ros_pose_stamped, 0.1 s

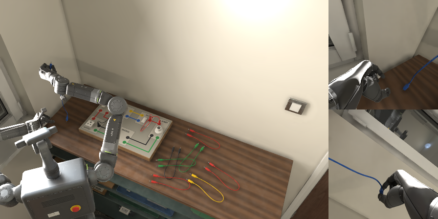R 663 -61 1266, 96 -26 -8, 26 97 -1, 0, tips 15 36 124, 16 57 125, 7 45 63, -10 43 56, -22 41 51. L 592 29 929, 33 -55 -77, -86 -50 0, 18, tips 15 -24 124, 15 -70 125, 6 -43 74, -10 -40 66, -22 -39 60. Base. Camera -786 -246 2364, 64 -22 -74, -30 -95 2
right_pose: {position: {x: 0.6626, y: -0.0605, z: 1.2662}, orientation: {x: 0.093, y: 0.730, z: -0.091, w: 0.671}}
right_gripper: {position: 0.0005}
right_thumb: {thumb_x: 0.0149, thumb_y: 0.0358, thumb_z: 0.1236}
right_index: {index_x: 0.0160, index_y: 0.0572, index_z: 0.1247}
right_middle: {middle_x: 0.0065, middle_y: 0.0453, middle_z: 0.0628}
right_ring: {ring_x: -0.0101, ring_y: 0.0434, ring_z: 0.0557}
right_little: {little_x: -0.0218, little_y: 0.0413, little_z: 0.0510}
left_pose: {position: {x: 0.5916, y: 0.0287, z: 0.9285}, orientation: {x: 0.814, y: -0.469, z: 0.298, w: 0.169}}
left_gripper: {position: 0.0181}
left_thumb: {thumb_x: 0.0151, thumb_y: -0.0237, thumb_z: 0.1244}
left_index: {index_x: 0.0153, index_y: -0.0701, index_z: 0.1250}
left_middle: {middle_x: 0.0065, middle_y: -0.0435, middle_z: 0.0744}
left_ring: {ring_x: -0.0097, ring_y: -0.0403, ring_z: 0.0662}
left_little: {little_x: -0.0215, little_y: -0.0391, little_z: 0.0601}
base: {forward: 0.0000, left: 0.0000, turn_left: 0.000}

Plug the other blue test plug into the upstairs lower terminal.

right_pose: {position: {x: 0.6624, y: -0.0603, z: 1.2560}, orientation: {x: 0.093, y: 0.730, z: -0.091, w: 0.671}}
right_gripper: {position: 0.0001}
right_thumb: {thumb_x: 0.0189, thumb_y: 0.0616, thumb_z: 0.1126}
right_index: {index_x: 0.0209, index_y: 0.0328, index_z: 0.1130}
right_middle: {middle_x: 0.0065, middle_y: 0.0453, middle_z: 0.0627}
right_ring: {ring_x: -0.0103, ring_y: 0.0437, ring_z: 0.0554}
right_little: {little_x: -0.0214, little_y: 0.0413, little_z: 0.0510}
left_pose: {position: {x: 0.5915, y: 0.0288, z: 0.9286}, orientation: {x: 0.814, y: -0.470, z: 0.297, w: 0.169}}
left_gripper: {position: 0.0178}
left_thumb: {thumb_x: 0.0152, thumb_y: -0.0235, thumb_z: 0.1244}
left_index: {index_x: 0.0152, index_y: -0.0702, index_z: 0.1250}
left_middle: {middle_x: 0.0066, middle_y: -0.0434, middle_z: 0.0744}
left_ring: {ring_x: -0.0097, ring_y: -0.0403, ring_z: 0.0664}
left_little: {little_x: -0.0213, little_y: -0.0391, little_z: 0.0603}
